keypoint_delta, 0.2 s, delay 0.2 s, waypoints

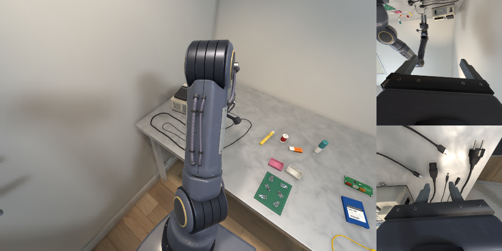R 108 631 521, -13 99 4, -42 -2 -91, 48. L -446 374 135, 67 11 73, -72 -16 68, 110. Camera 722, 0 75 67, 100 0 0

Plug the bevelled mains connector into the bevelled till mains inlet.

R497524518536501489529504492 L500500500500500499499501499
